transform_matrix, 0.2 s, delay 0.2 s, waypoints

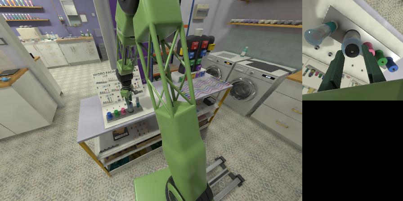R 653 175 967, 1 0 -100, -86 51 0, 38. Base. Head -16 40. Camera 22 172 1495, 74 -21 -64, -27 -96 0
matrix: -0.514 -0.858 0.006 0.653 -0.858 0.514 0.003 0.175 -0.005 -0.004 -1.000 0.967; gripper: 0.038
base: 0.000 0.000 0.000
head: -0.273 0.697

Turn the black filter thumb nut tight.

matrix: -0.225 -0.974 0.006 0.653 -0.974 0.225 0.005 0.177 -0.006 -0.005 -1.000 0.993; gripper: 0.082
head: -0.287 0.698
